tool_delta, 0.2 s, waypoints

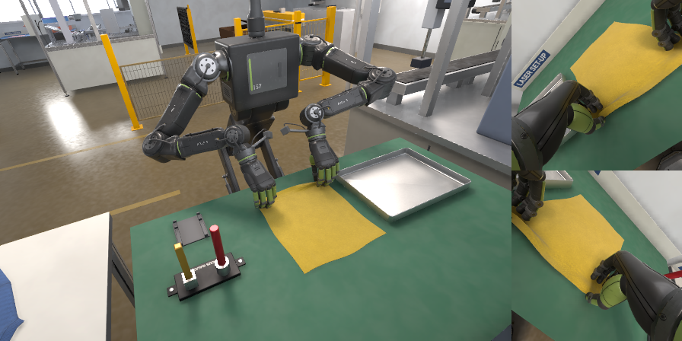R -7 556 629, 1 100 -1, 57 -1 -82, 26, tips 15 19 125, 21 60 126, 4 60 125, -13 55 122, -28 59 110. L 175 556 714, 0 100 -1, -28 0 96, 14, tips 15 -31 125, 21 -60 126, 4 -60 125, -12 -58 122, -28 -60 109. Base. Camera 571, -4 57 82, 100 7 0

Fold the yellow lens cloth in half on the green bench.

R498503503501500500493t500502500i500494500m500495500r500494499l501494500 L498498503500500500491t500495500i500506500m500505500r500505500l500505500 B500500500
